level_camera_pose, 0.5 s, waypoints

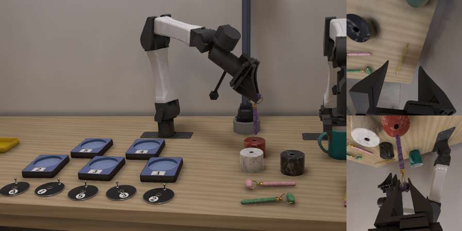R 226 388 1304, 74 59 -33, 41 0 91, 19. L 434 458 1099, 2 100 -2, 96 -3 -27, 75. Camera 586, -2 31 95, 100 8 0
R556597576574559467541500591019 L608615525502600498596497473075

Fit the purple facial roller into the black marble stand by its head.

R577598547557560443570502572009
